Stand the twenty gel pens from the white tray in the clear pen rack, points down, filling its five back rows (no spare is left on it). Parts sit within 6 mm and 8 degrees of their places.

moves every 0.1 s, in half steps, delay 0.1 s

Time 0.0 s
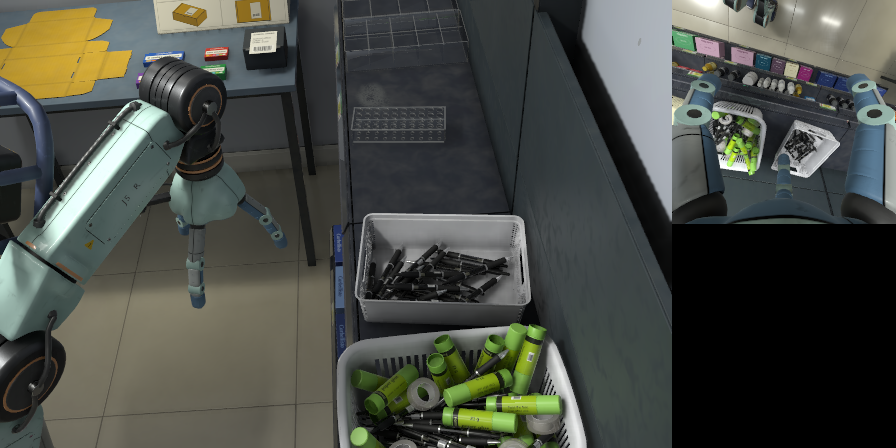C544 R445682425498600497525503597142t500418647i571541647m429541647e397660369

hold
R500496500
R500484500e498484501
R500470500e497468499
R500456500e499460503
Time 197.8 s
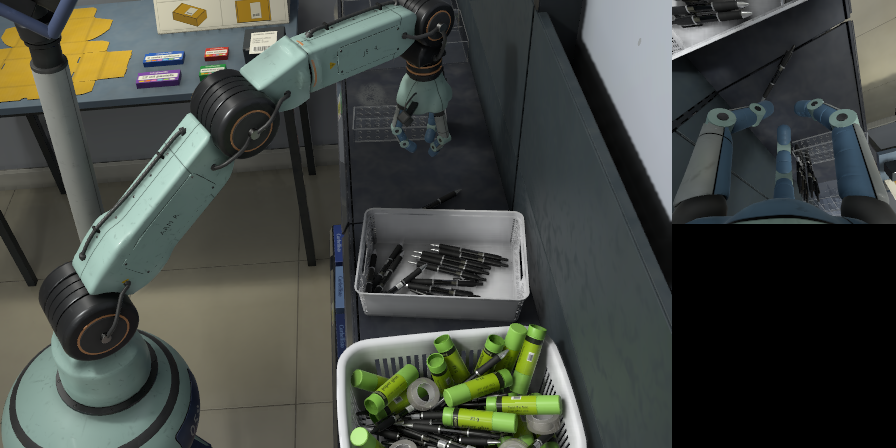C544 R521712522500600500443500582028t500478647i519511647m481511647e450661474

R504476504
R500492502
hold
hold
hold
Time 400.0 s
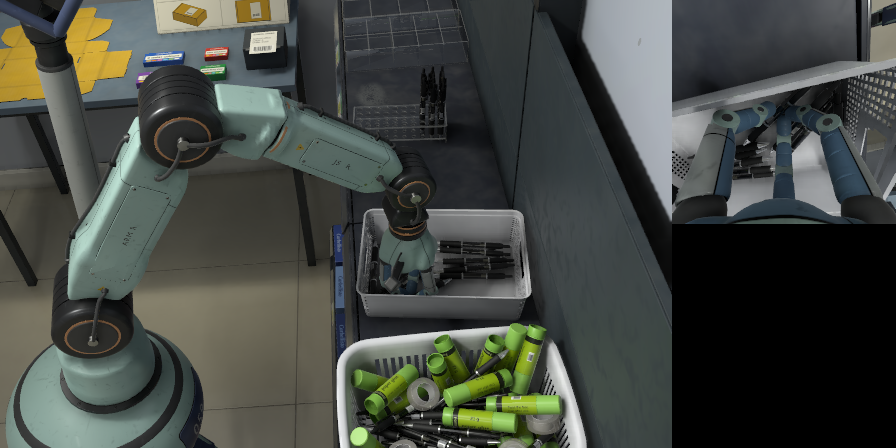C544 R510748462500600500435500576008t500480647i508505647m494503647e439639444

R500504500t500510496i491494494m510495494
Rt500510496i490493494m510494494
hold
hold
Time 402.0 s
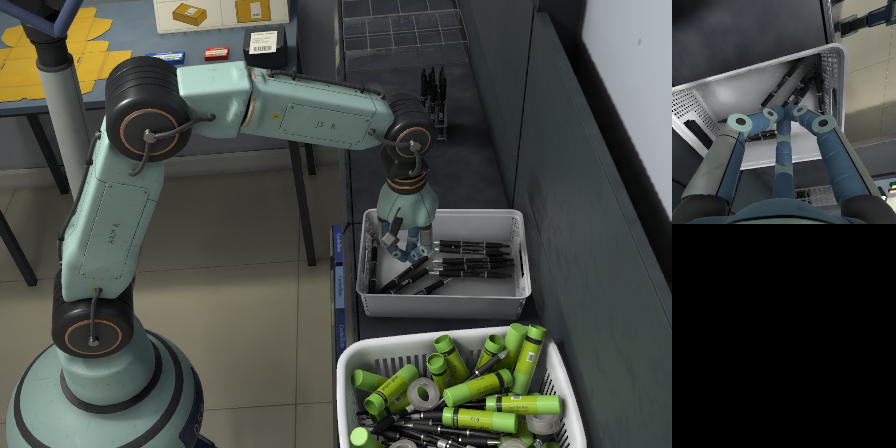C544 R510724462500600500435500576000t500491647i507504648m494503648e430634442

R513490511500510500500t500495499i503502498m496503498
R518488516500514500500t500488499i511506498m489507499
R520486518500518500500t500488500i512507499m488508500
R520484518500518500500
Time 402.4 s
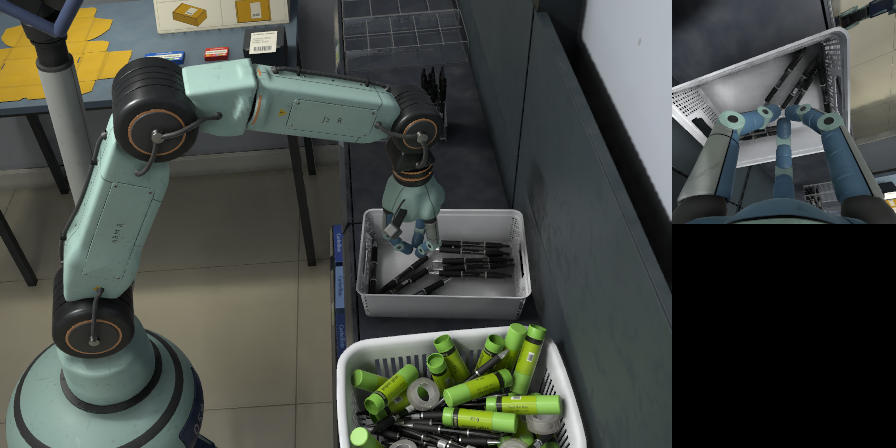C544 R513721465500600500443500582016t500482646i513508646m487508646e432635444

R518486518500516500500m494503500
R511492511500510500500
Ri501501500
hold
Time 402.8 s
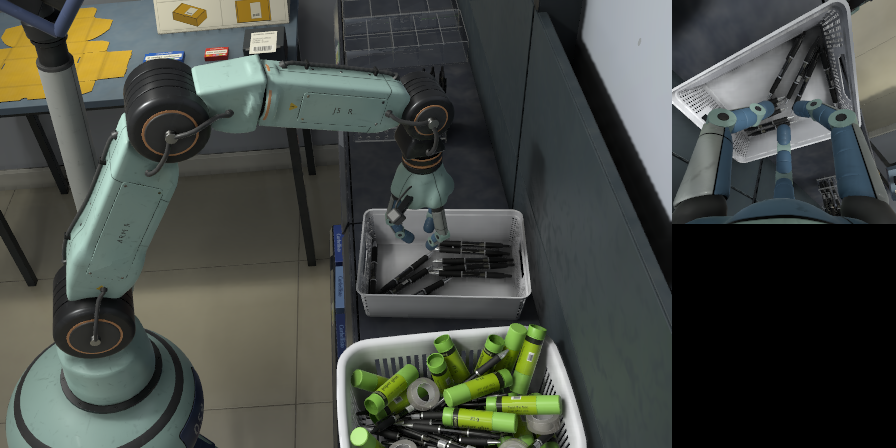C544 R516719467500600500450500586027t500478647i519511647m481511646e435637445

R500500500
Rt500503500i498499500m502499500
R500508498t500503499i496498499m503499499
R498520496t500501500i499499500m501500500
R495540491t500502499i497498499m503499499
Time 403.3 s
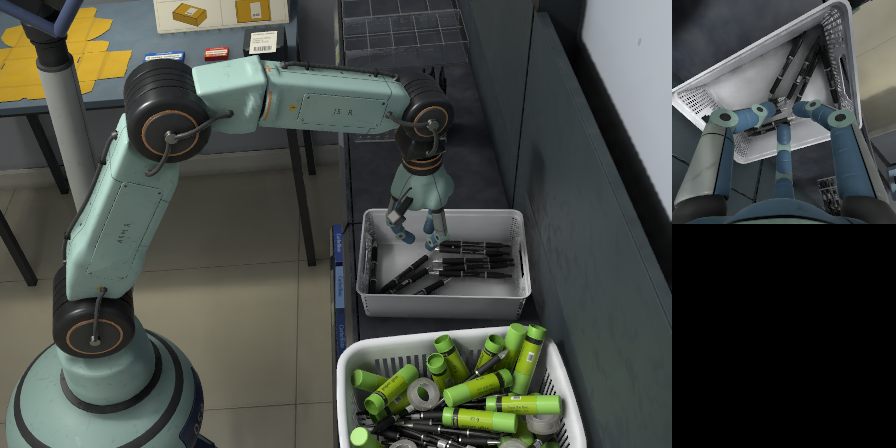C544 R516721467500600500450500586023t500481646i516510646m483510646e435637445

R493562489t500500501i500500501m500500501
R491574487t500502499i497498499m502499499
R489580487t500500501i501501501m500500501
R491572489
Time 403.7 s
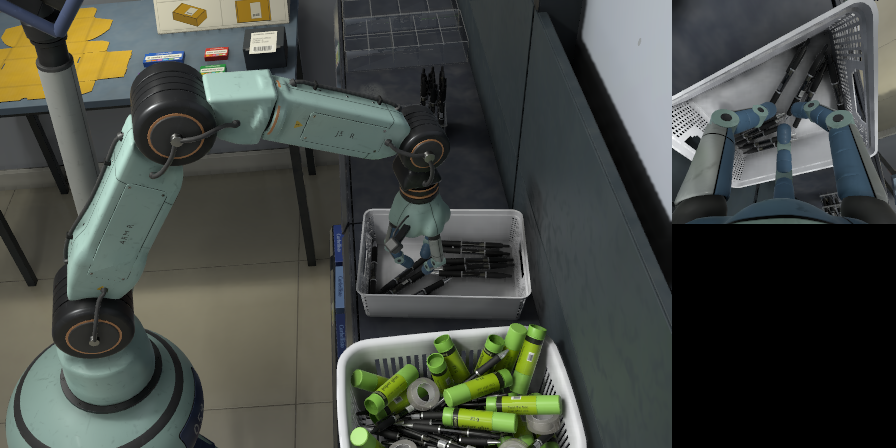C544 R514736464500600500450500586020t500482646i515509646m484510646e437638444

R495558493
R494542497500492500500i501500500
R490528497500484500500
R488516495500478500500
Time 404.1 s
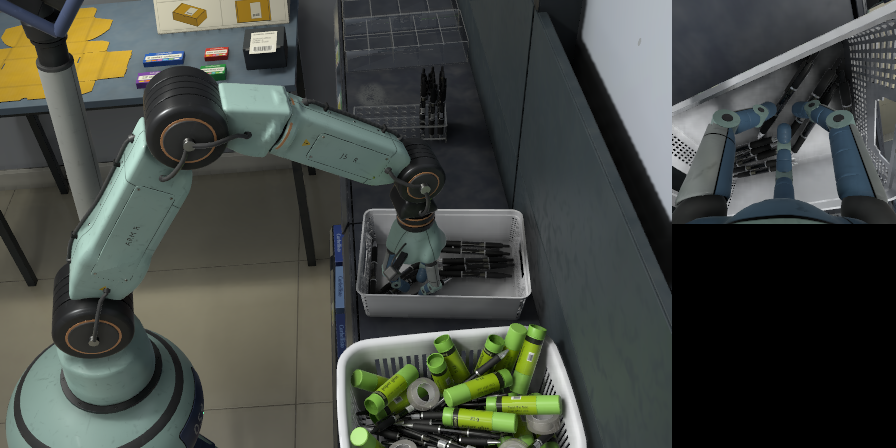C544 R512746463500600500445500583022t500481647i517509647m483510647e440640445

R487510495500474500500
R488506497500478500500
R494504497500488500500
hold
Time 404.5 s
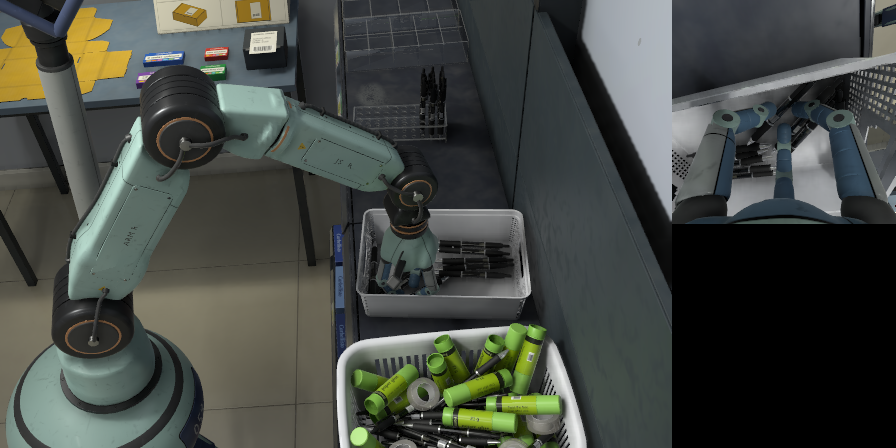C544 R510748462500600500433500574022t500481647i517509647m483510647e439639444

hold
R498502500500500500500
Rt500506500i495498500m505497500
R500502500
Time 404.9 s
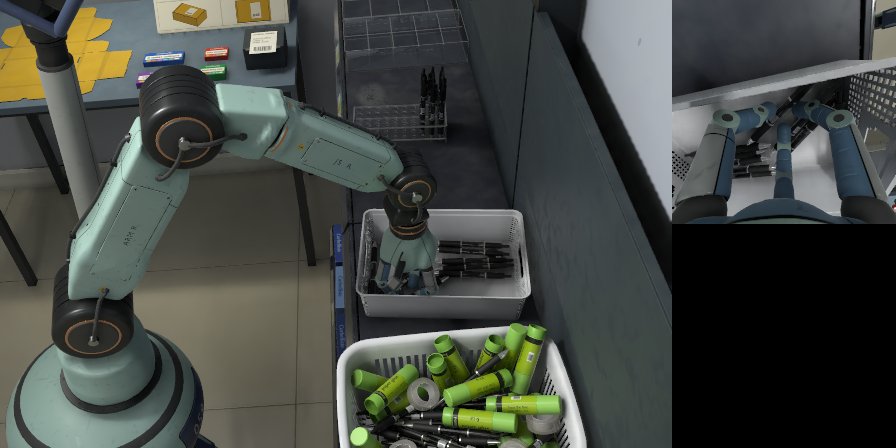C544 R510748462500600500433500574021t500482647i516509647m484509647e439639444

Rt500501500i495497500
Rt500499499i495496499m505497499
Ri495495499m505497500
Ri495495499m505497500
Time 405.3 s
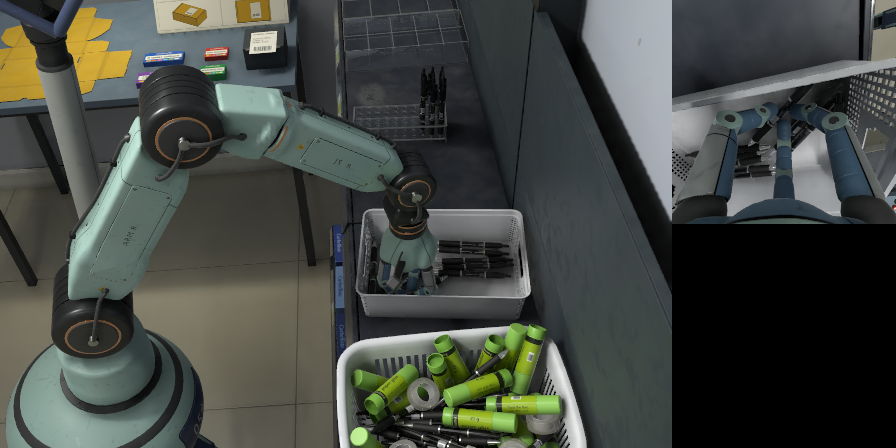C544 R510748462500600500433500574012t500482647i511508647m490506647e439639444

Ri496496500m504497500
Ri496496500m505497500
Ri495496500m501500500
Rt500503499i498498499m502499499
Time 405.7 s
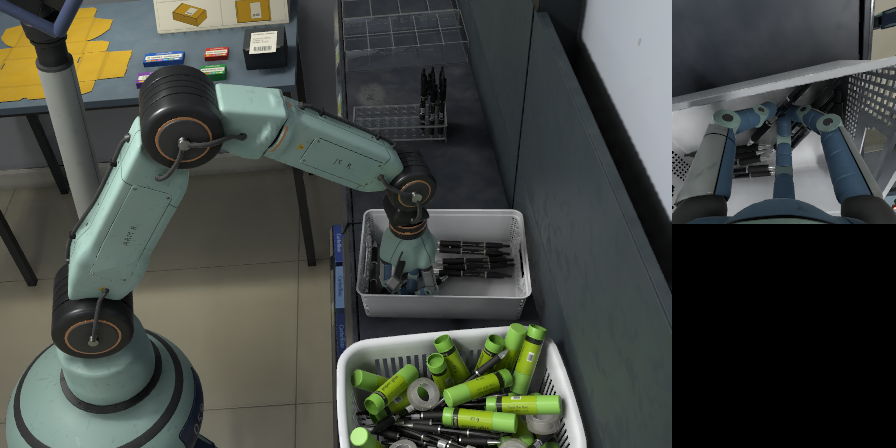C544 R510748462500600500433500574008t500481647i508506648m493504648e439639444

Rt500506497i495496496m506497496
Rt500509496i491494493m510494493
Rt500509496i490493493m510494493
Ri491493494
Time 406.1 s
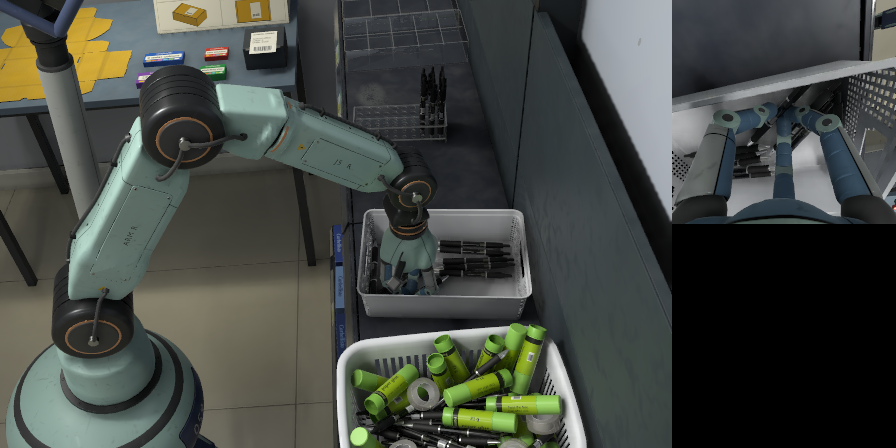C544 R510748462500600500433500574005t500482646i506505646m494503646e439639444

hold
hold
R500498500
R500492500
R500472500m509495495
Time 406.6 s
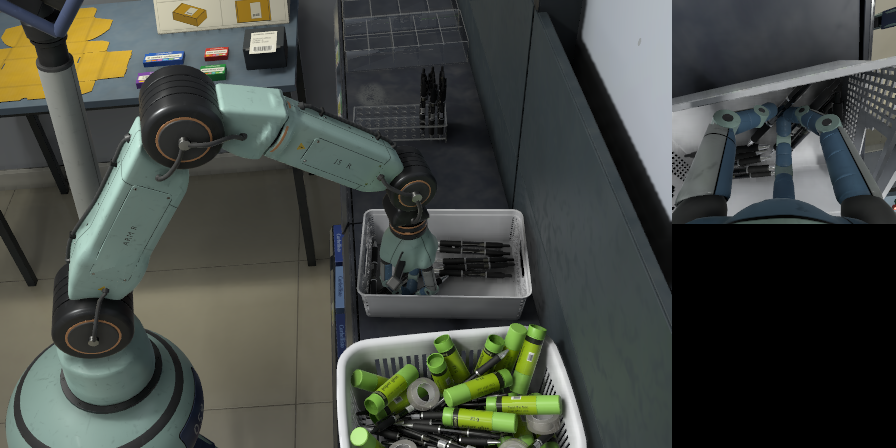C544 R510747462500600500433500574003t500484646i506504646m494502646e438639444

R500446500t500506498i493495496m508496496
R502426500t500501500i494498497m507499497
R502412500t500502499i492498496m508498496
R500420500t500501502i497500501m502502501
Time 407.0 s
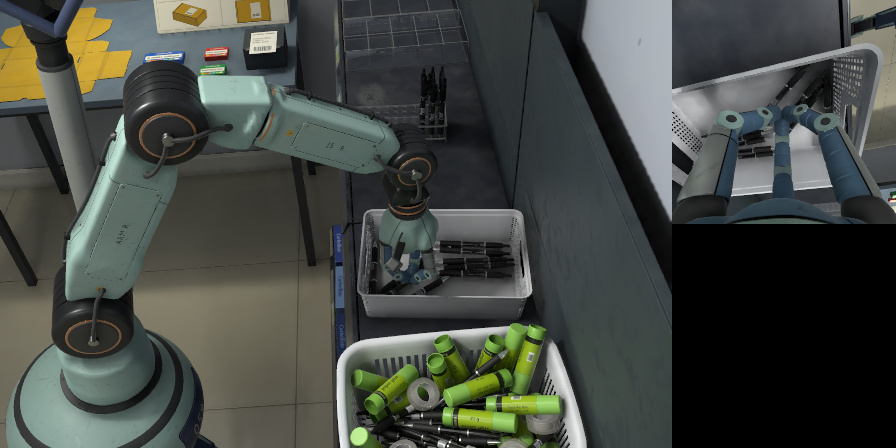C544 R510732462500600500433500574000t500488645i506502646m495500645e433636443

R498440500
R500466500t500502502
Rt500504500
Rt500506500i497499499
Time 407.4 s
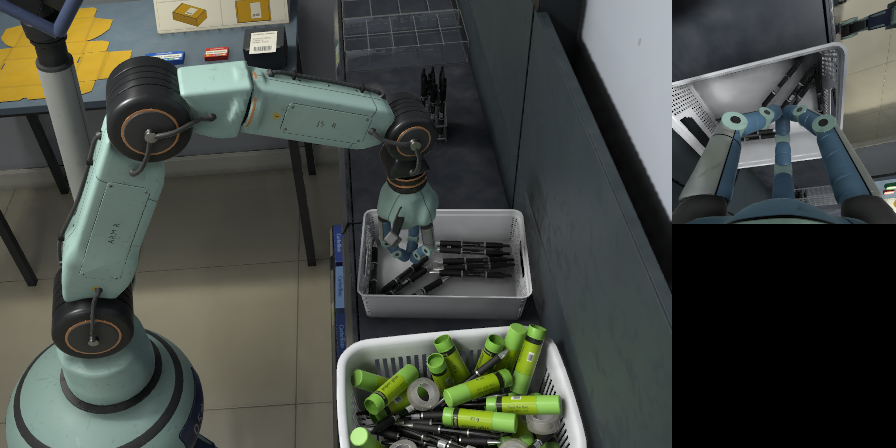C544 R510724462500600500433500574001t500489647i507503648m494502647e430634442

Rt500506500
Rt500503499i496498498
Rt500504497i493496496m507497496
R506496505500502500500t500500498i496498497m503498497
R511490513500504500500t500494499i504503498m495503499
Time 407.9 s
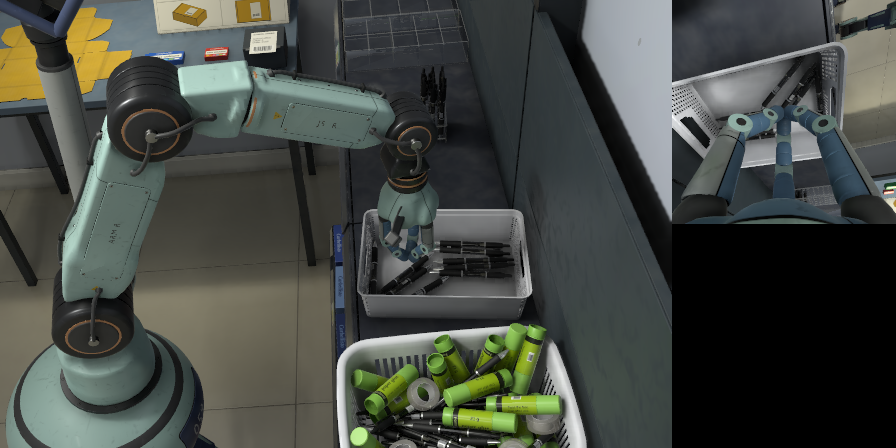C544 R510724462500600500433500574000t500492647i506504648m494503648e430634443

R514486518500506500500t500488500i511507499m488507499
R516486520500506500500t500488500i512507499m488508500
R516486520500506500500
R512488517500506500500
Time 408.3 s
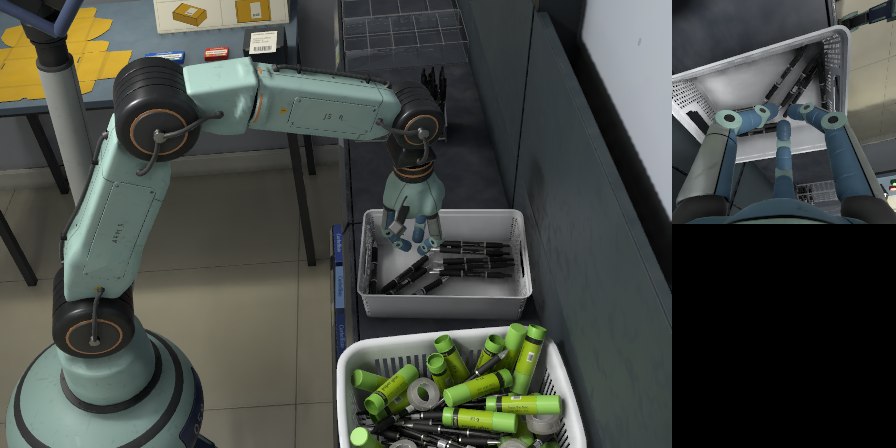C544 R513721466500600500436500577021t500480647i515509646m484509646e433636444

R507492511
hold
hold
R498512496t500503500i498499500m502499500
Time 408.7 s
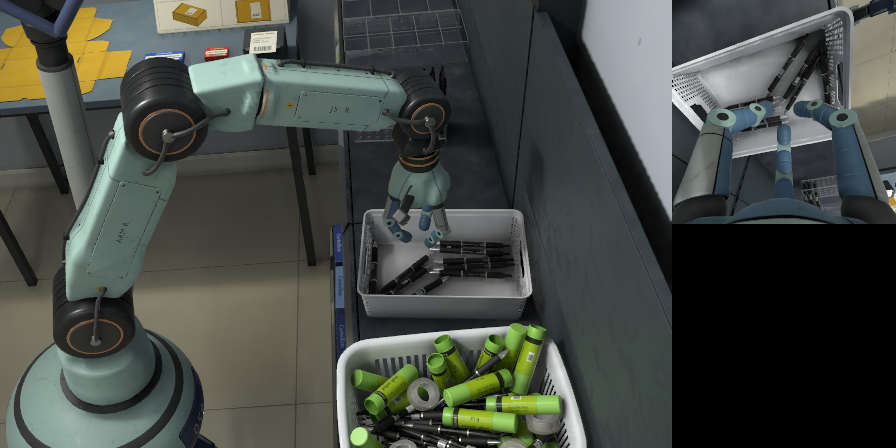C544 R515719468500600500438500578027t500478647i519511646m481511647e434636445

R495528491t500503499i497498499m504497498
R489550487t500502500i498499500m502499500
R486568480t500503499i497498499m504497498
R484578478t500499501i501501501m499501501
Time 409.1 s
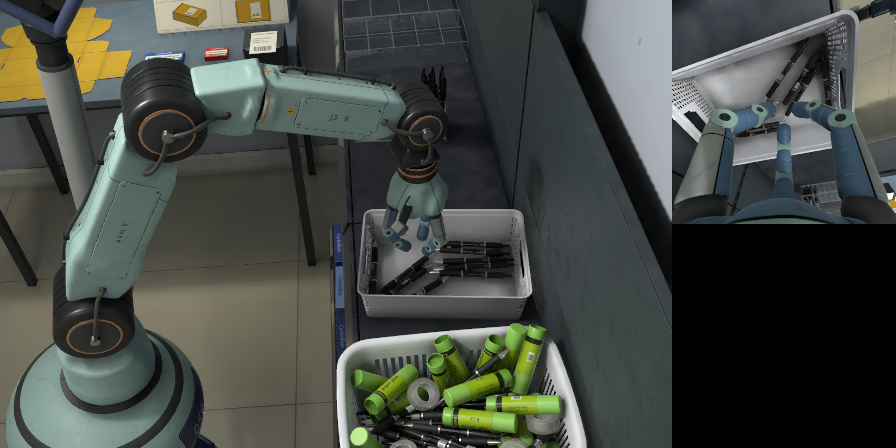C544 R513727466500600500438500578022t500481646i516509646m484509646e434637444

R484578480t500500501i500500501m499500501
R487566487m499501501
R493554493
R496538498
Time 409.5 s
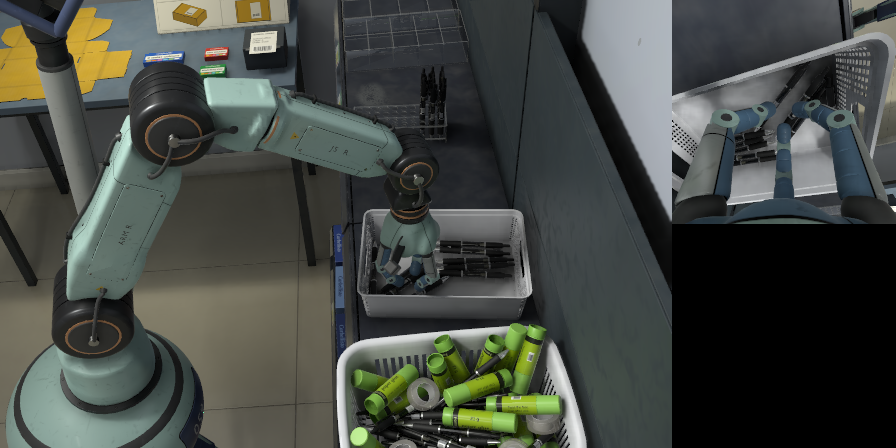C544 R510743462500600500438500578022t500481647i516510647m483509647e437638444

R500526500
R500516500
R500508500
R500502500
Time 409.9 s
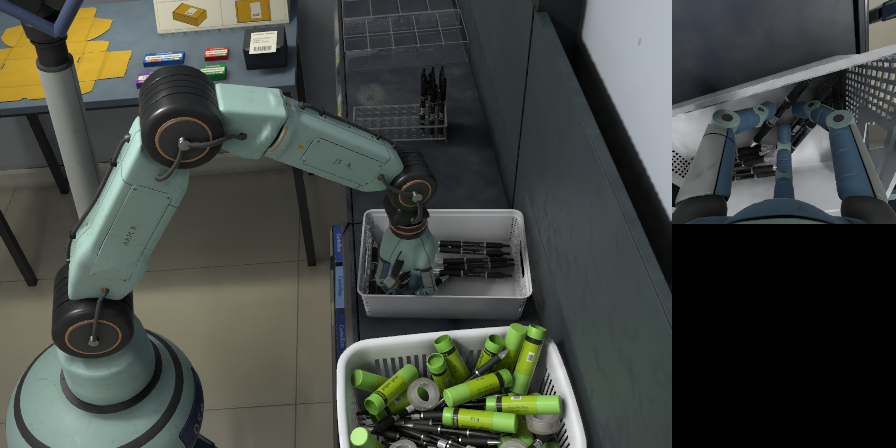C544 R510748462500600500438500578022t500481647i516509647m483510647e439639444

hold
Rt500500499i501500500
hold
Rt500506500i496497500m505497500
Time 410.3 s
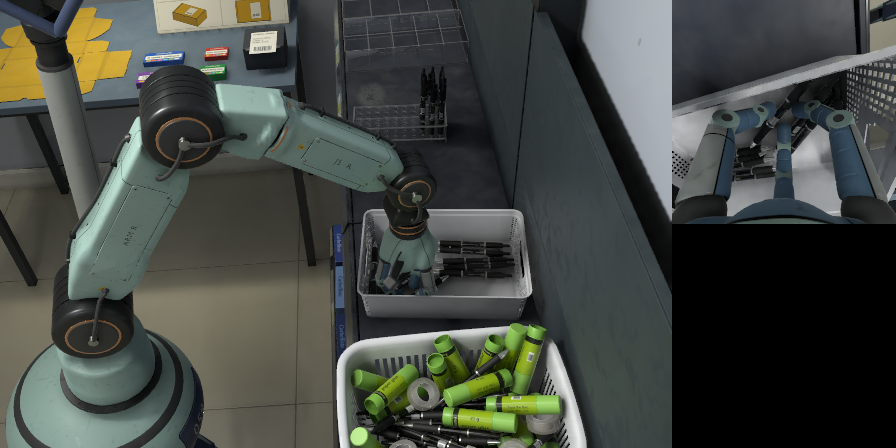C544 R510748462500600500438500578022t500481646i516509647m484510647e439639444

Rt500504500m504497500
Rt500505500i495498500m504497500
Rt500499500i495497500m505497500
Ri495497500m505498500
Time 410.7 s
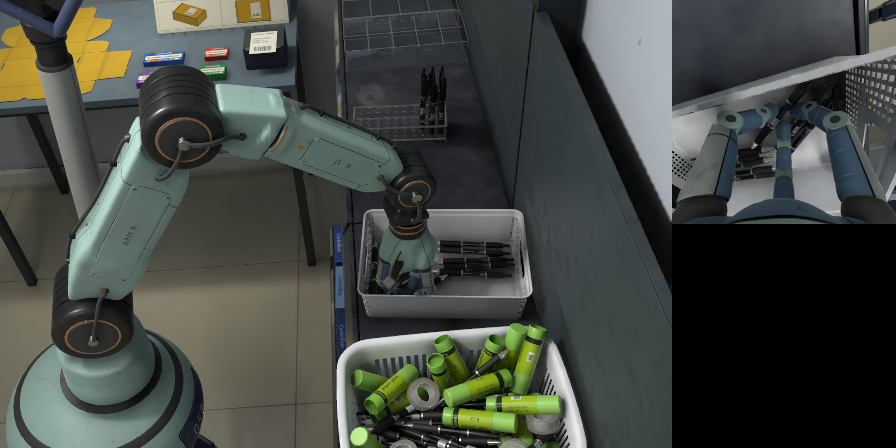C544 R510748462500600500438500578014t500484647i513508647m488507647e439639444

Ri495496500m503499500
Rt500500499i494496499m499500499
Ri494496499
Ri494496499
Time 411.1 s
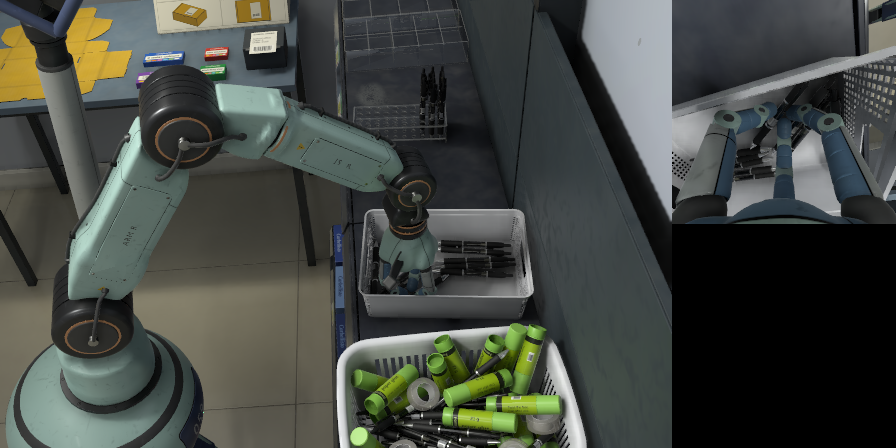C544 R510748462500600500438500578010t500482647i508506647m490506646e439639444

Rt500504499i497497498m504498499
Rt500508497i494495495m509495496
Rt500510496i492494493m511494495
R500502500i492494494
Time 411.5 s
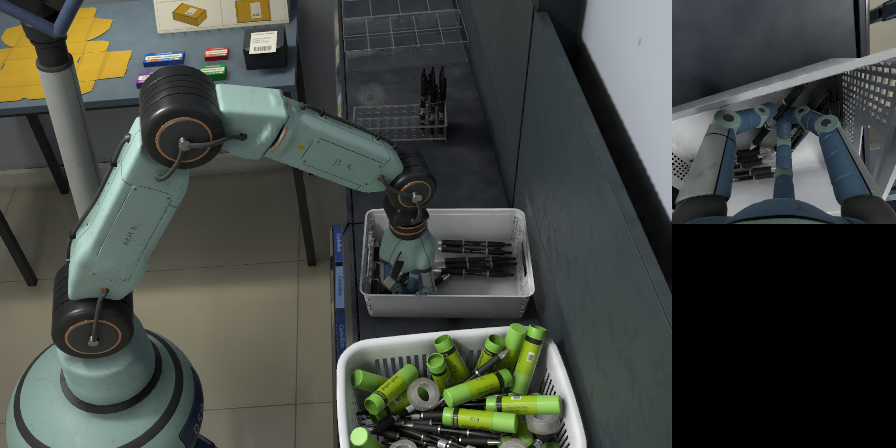C544 R510748462500600500438500578005t500483647i505505646m493504645e439639444

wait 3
R500500500
R500494500
R500484500
R500460500
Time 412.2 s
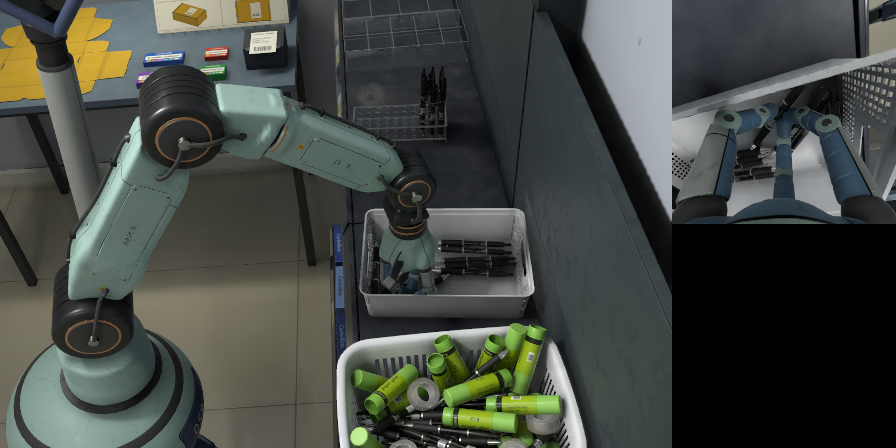C544 R510747462500600500438500578004t500485646i505504645m493504645e438639444

R502436500i493495496
R502418500i492497496
R500412500t500500502i498500501m501501502
R500430500m502501502
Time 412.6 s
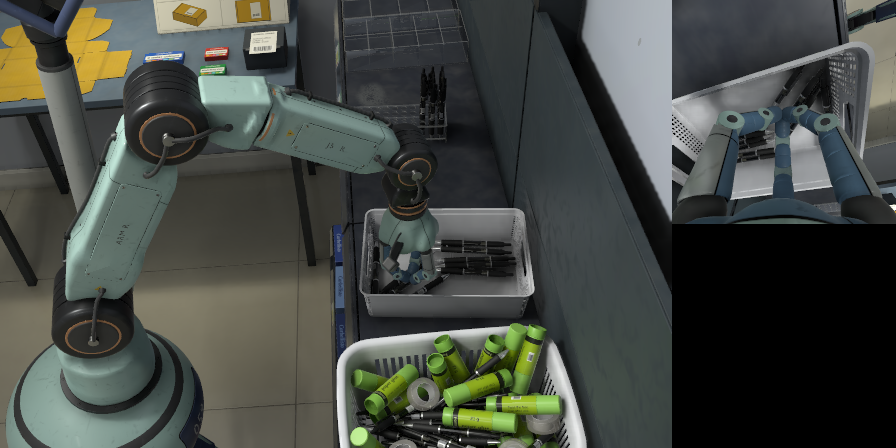C544 R510732462500600500438500578000t500489644i505502645m493502645e432635443

R500454500t500501502i498500501
R500478500t500503501m504500500
Rt500504500
Rt500505500
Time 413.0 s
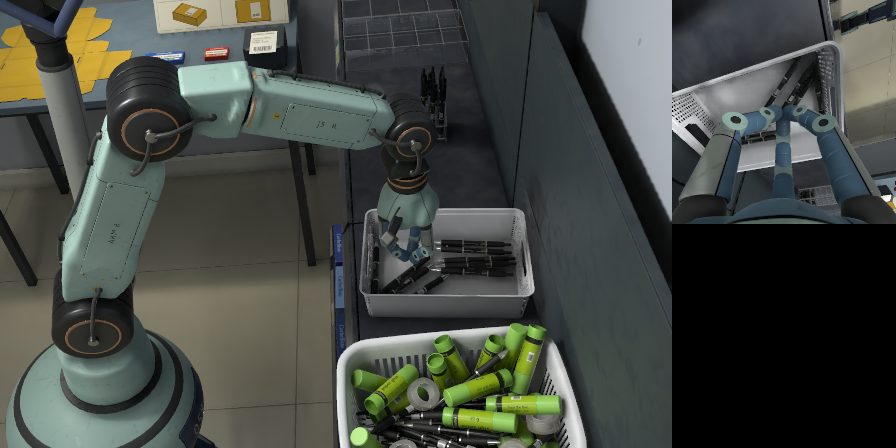C544 R510724462500600500438500578001t500490647i506503648m493503648e430634442

Rm503499499
R500500500t500504498i493496496m506497496
R501498508t500501498i496498497m504498497
R502496518t500494499i504502498m496502498
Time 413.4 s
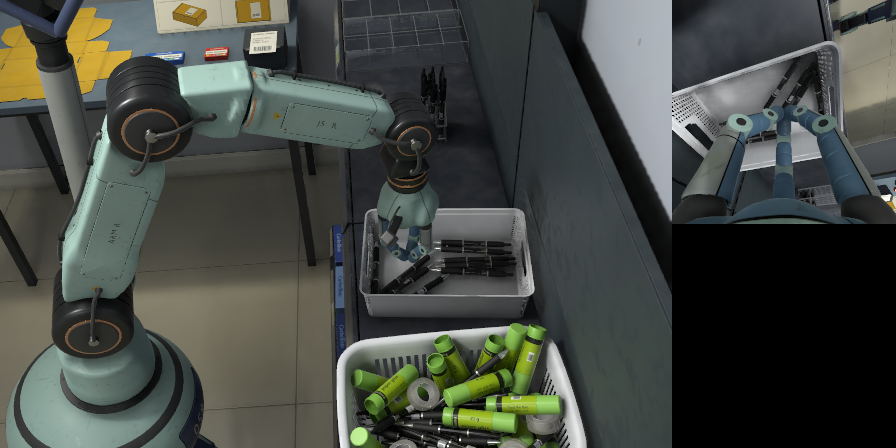C544 R510723462500600500438500578000t500491647i506503648m494503647e430634443

R504492535t500488500i511507499m489507500
R507488551t500488500i512507500m488508500
R506488559
R505486563m495503500
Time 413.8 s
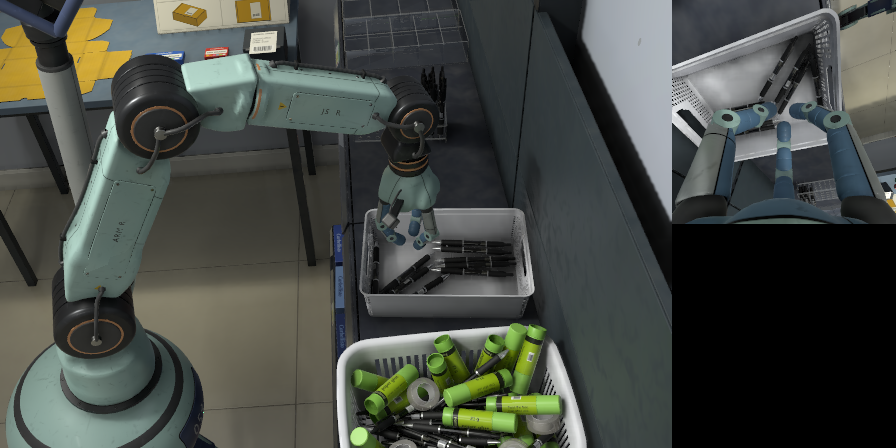C544 R511721472500600500438500578023t500479647i517510647m483510647e432636446

R502488553
R502492534500502500500
R500496518
hold
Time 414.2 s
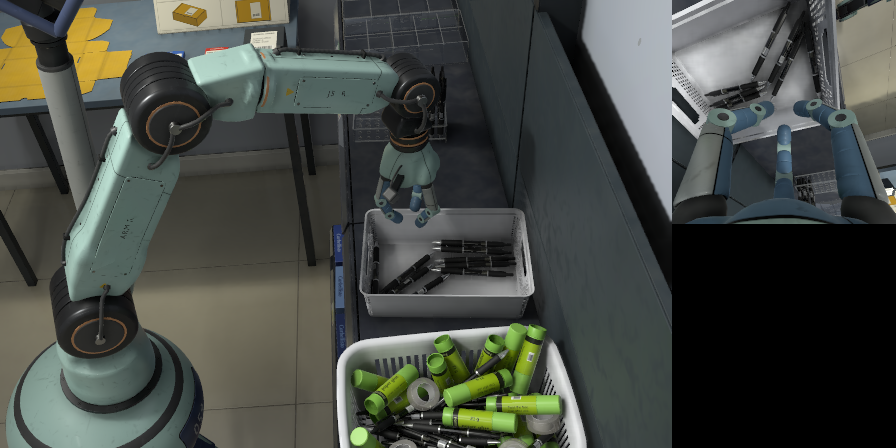C544 R512719481500600499438500579027t500478647i519511647m481511647e434637449

R500500500
hold
Rt500502500i498499499m502499500
R502510500504498502500t500503499i495497498m504498498
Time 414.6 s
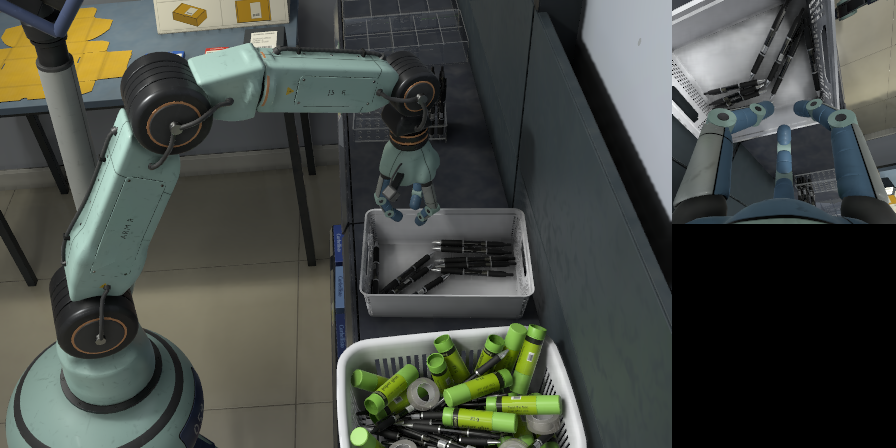C544 R512719481500600500438500579026t500479647i518511647m481511647e434637449

R506524503507496509500t500501500i498499500m501499500
R512546503516494518500t500502499i497498499m503498499
R518570504526492525500t500500501i501501501m499500501
R520580502530492525500
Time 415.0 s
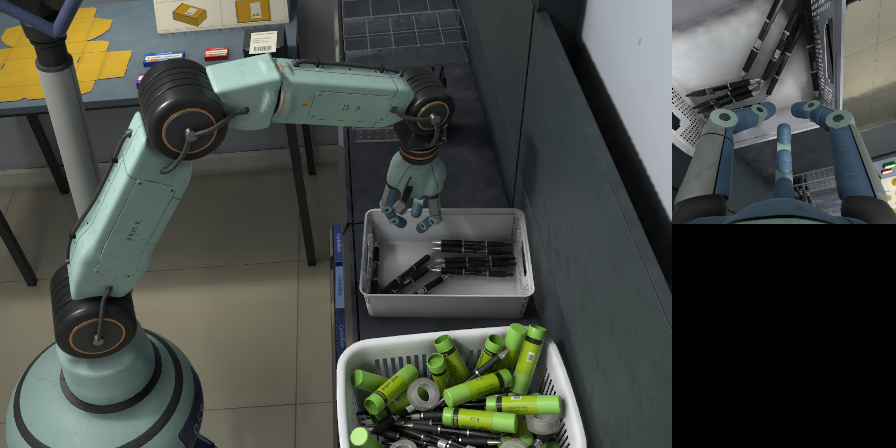C544 R514729482488599511436483575020t500481646i515509646m484509646e442642449

R518580502526492521500m499500501
R510566501519494512500
R502552500
R493532493497498494500
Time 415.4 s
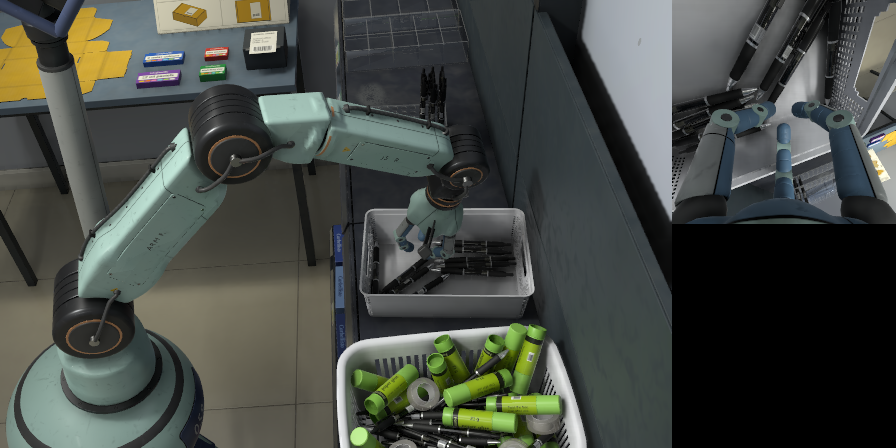C544 R516743482477594524435467568022t500480647i516510647m483509647e453651448

R483520486487496487500
R472510481482492480500
R467506474476490475500
R469504475476490475500
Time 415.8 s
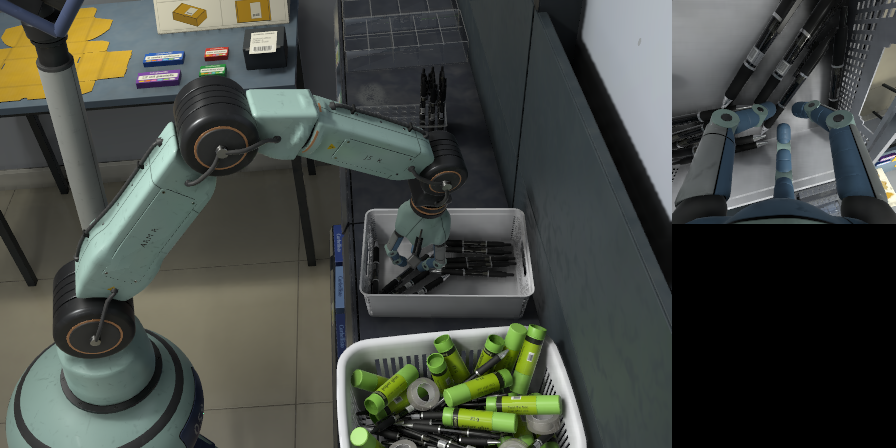C544 R511747478489599511429484568022t500480647i516510647m483509647e445644449

R474506481480490478500
R483506488487494487500
R491506493495498493500
hold
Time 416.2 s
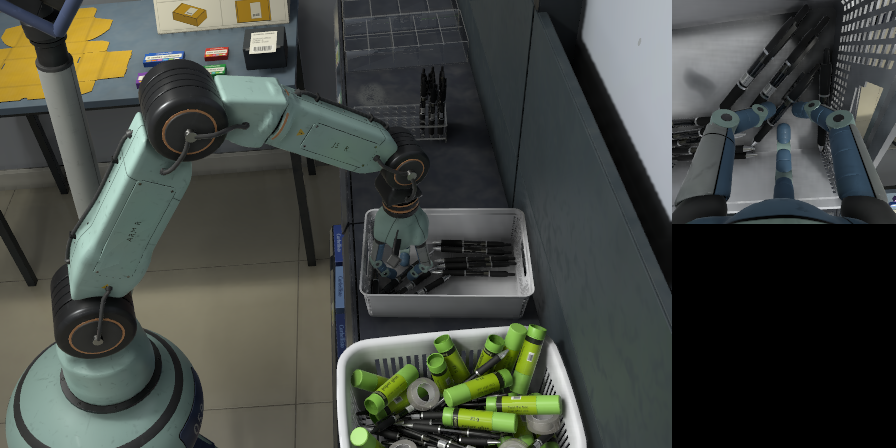C544 R507748475500600501425500566022t500481647i516510647m483509647e438639449

R500502500498500500500i501500500
R500502500
Rm500501500
hold
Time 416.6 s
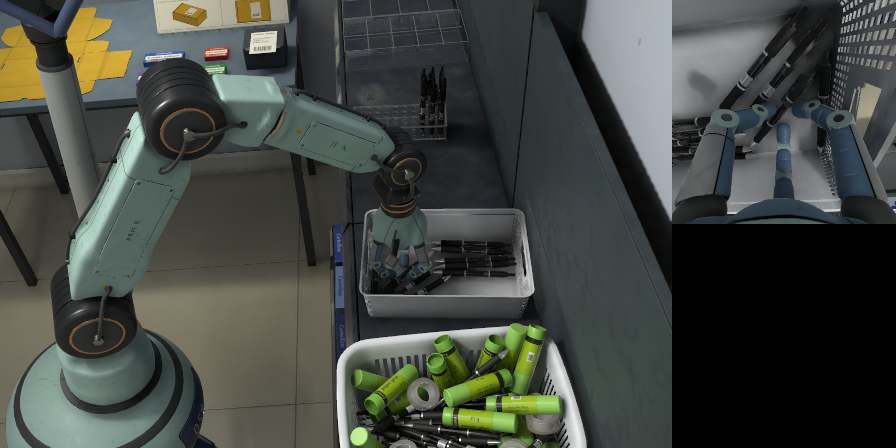C544 R507748474500600500425500566022t500481647i516510647m483509647e438639449

Rt500506500i496497500m505498500
hold
Rt500506500i496497500
Rt500500499i495497500m505497500
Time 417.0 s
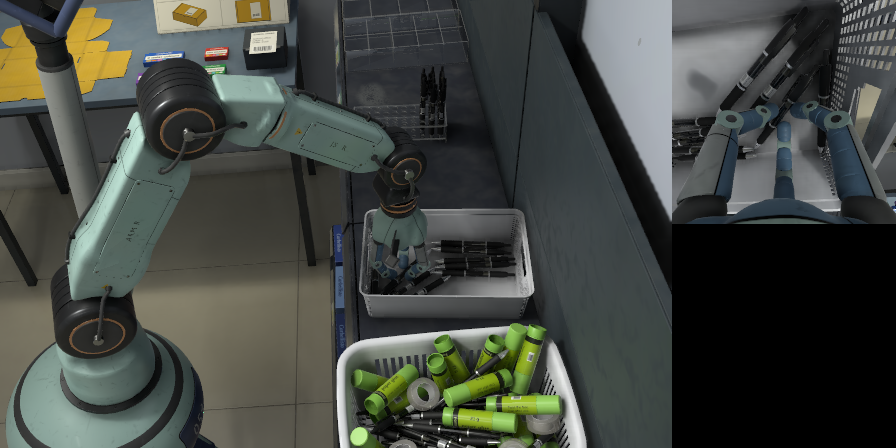C544 R507748474500600500425500566015t500485648i514509647m487508647e438639449

Rt500500499m505497500
Ri495496499m500499499
Ri495496499
Ri495496499
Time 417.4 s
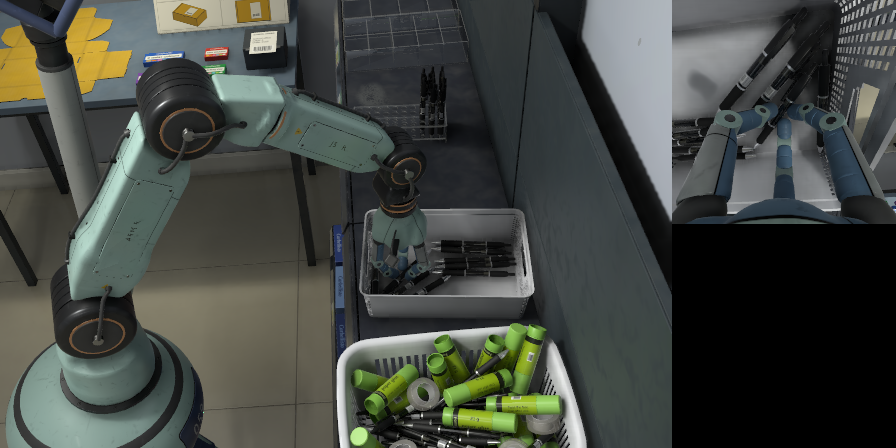C544 R507748474500600500425500566012t500483647i510506647m489507646e438639449

hold
Ri495496499
Rt500503499i498498499m501500500
Rt500506498i494496497m505498498
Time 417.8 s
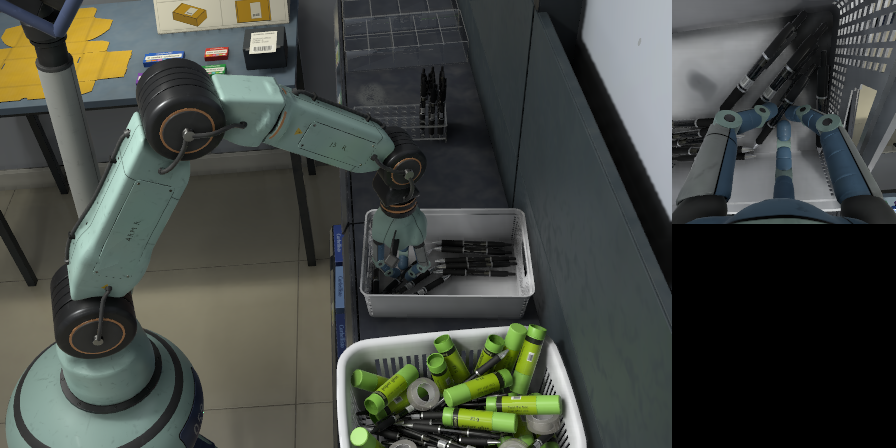C544 R507748474500600500425500566011t500483647i507506647m488507646e438639449

Rt500509496i491493494m509495496
Rt500509496i491493494m508495496
Rt500509496i492493494m507496496
hold
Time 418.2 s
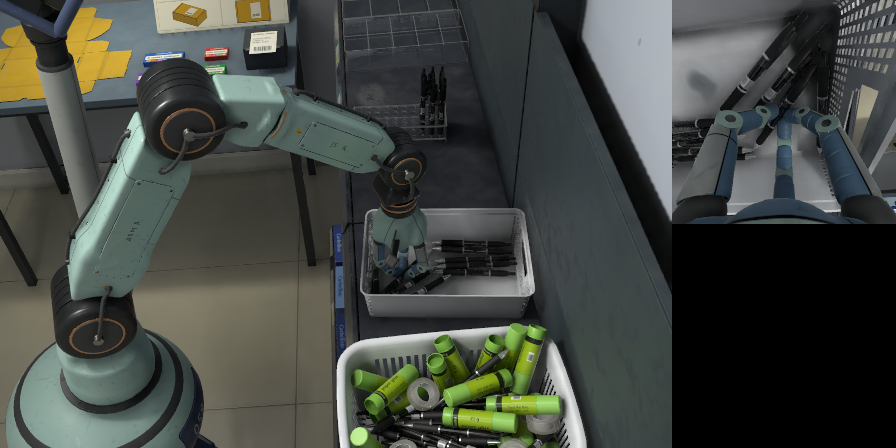C544 R507748474500600500425500566005t500484647i505505646m492505645e438639449

hold
hold
R500498500
R500492500
R500474500
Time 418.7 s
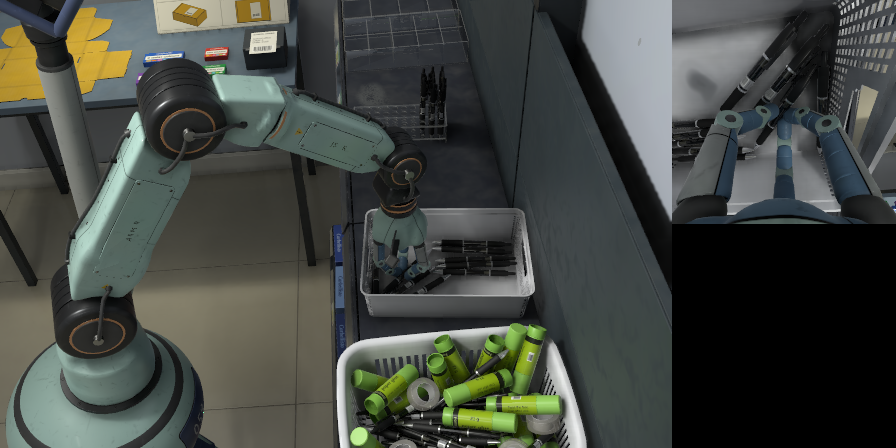C544 R507748474500600500425500566005t500485647i505505646m492505644e438639449

R502448500
R502424500
R500410500
R500420500
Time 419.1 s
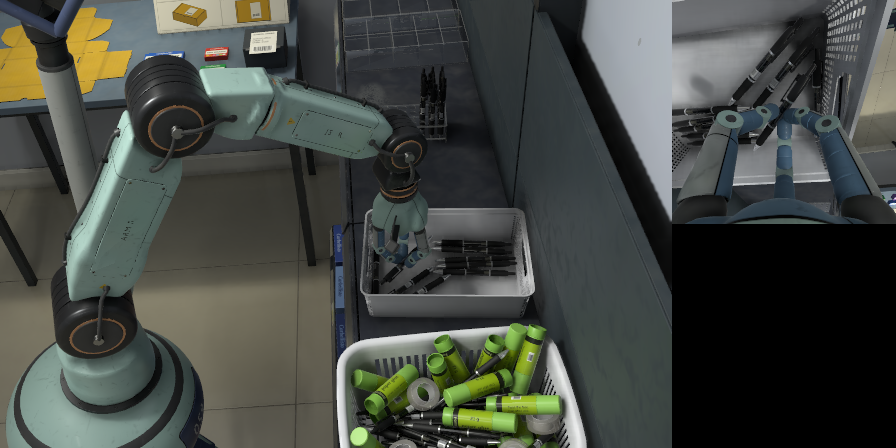C544 R507735474500600500425500566004t500485647i504505645m492505644e432636447

R500440500
R500466500
hold
hold
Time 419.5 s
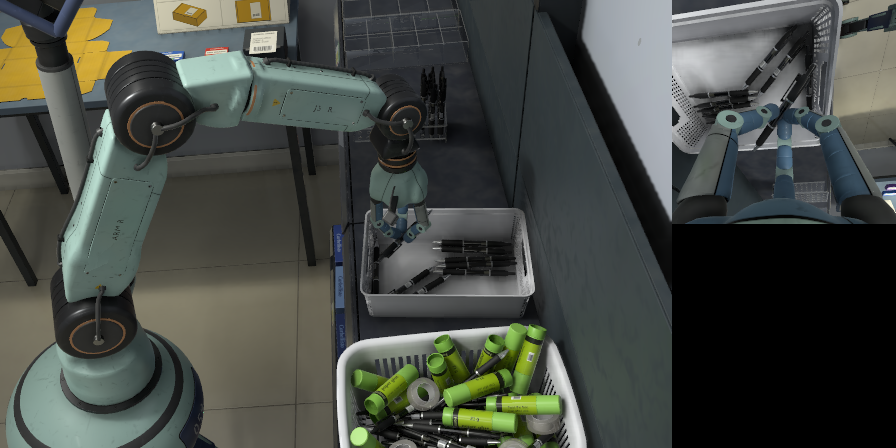C544 R507724474500600500424500566004t500485646i504505645m492505644e430634446

hold
R501500510494492497500
R500498520487482495500
R500496538475468489500
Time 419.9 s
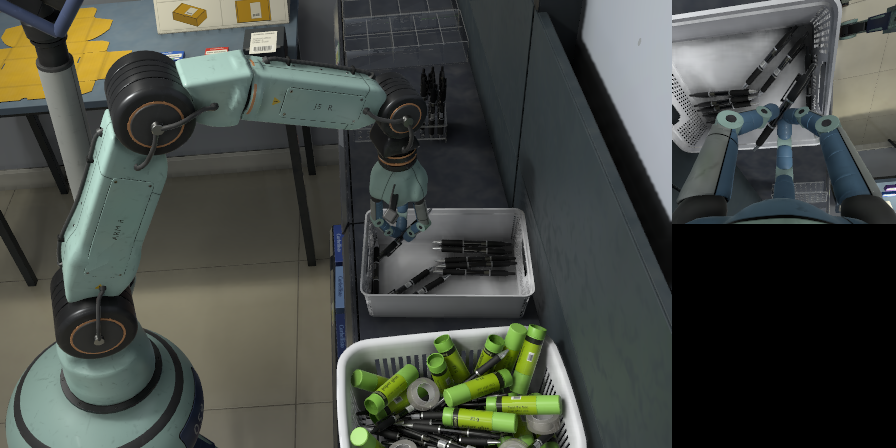C544 R507724476502600497422503562004t500485646i504505645m492505644e430635447

R500494554466454482500
R503492569456442477500
R503490581449436472500
R503490585447434468500
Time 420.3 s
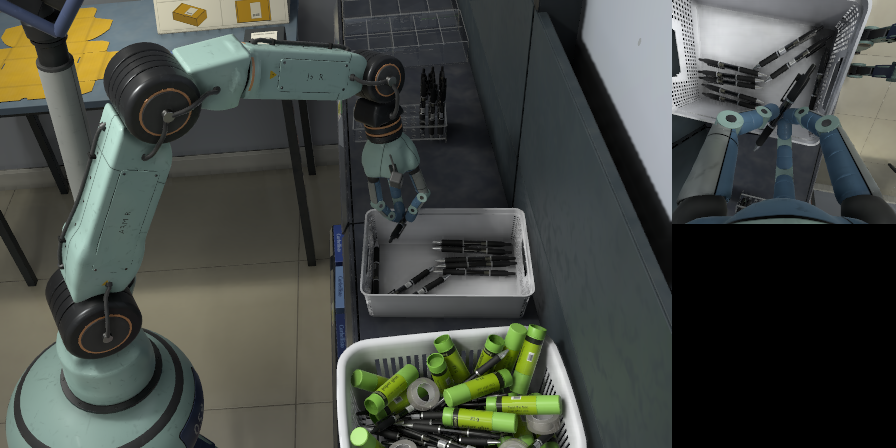C544 R508722487521594473407528526004t500485646i504505645m492505644e429636458

R501490585447434466500
R501490583447434466500
R503492583447436464500
R505494583450436462500
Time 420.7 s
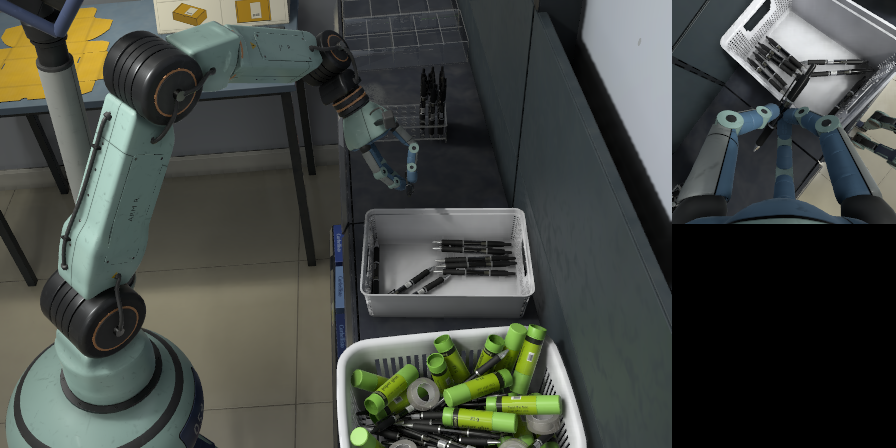C544 R510719505559570459419547465004t500485646i504505645m492505644e425639470

R505494585450436460500
R505496585452438461500
R507498587454438461500
R509500589456436461500
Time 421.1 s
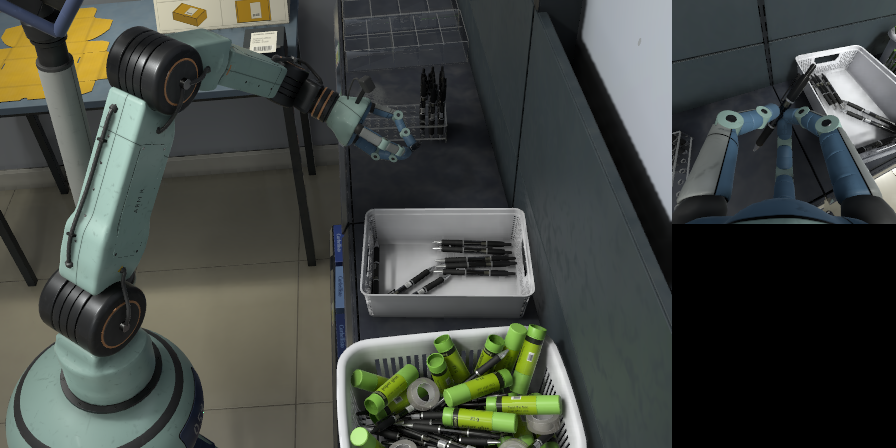C544 R512717524590535474461542418004t500485646i504505645m492505644e424644480

R508500591458434459500
R508502595462434460500
R508506595468436460500
R507510587474442463500
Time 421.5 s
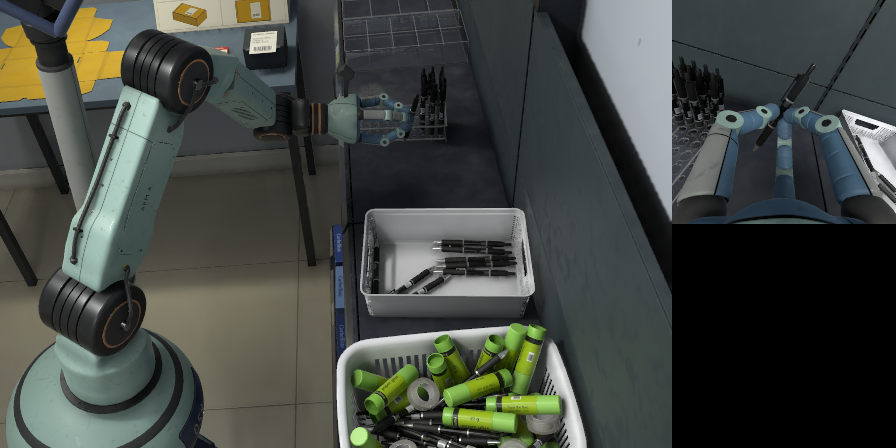C544 R514716546599504515514518403004t500485646i504505645m492505644e429650485

R506510573479450470500
R505506551486464478500
R503504528492476485500
R505502511497488494500
